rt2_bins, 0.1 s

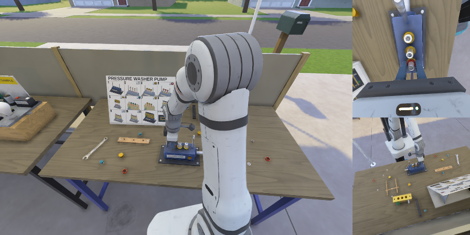R 452 68 102, 0 0 -100, -97 26 0, 22. Base. Camera 6 135 703, 73 -13 -67, -18 -98 0

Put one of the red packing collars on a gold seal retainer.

0 128 128 128 128 128 128 169 128 128 128
